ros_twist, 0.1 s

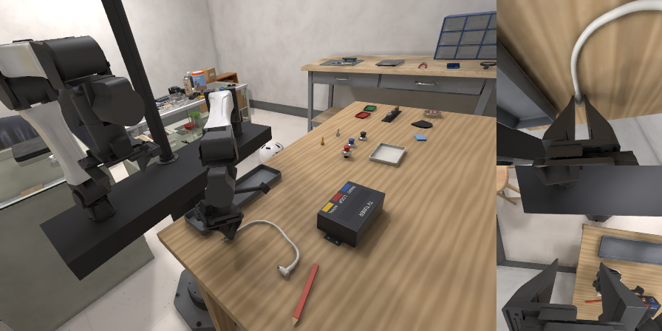R 247 -258 1029, -1 1 -100, 8 100 1, 75. L 401 -129 814, -8 -34 -94, 97 -24 0, 17. Camera 759 -407 1289, -58 63 -52, 78 61 -13

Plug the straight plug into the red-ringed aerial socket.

right_twist: {linear: {x: 0.000, y: 0.000, z: 0.000}, angular: {x: 0.00, y: 0.00, z: 0.00}}
right_gripper: {position: 0.075}
left_twist: {linear: {x: 0.005, y: -0.007, z: 0.004}, angular: {x: 0.00, y: 0.00, z: 0.00}}
left_gripper: {position: 0.001}
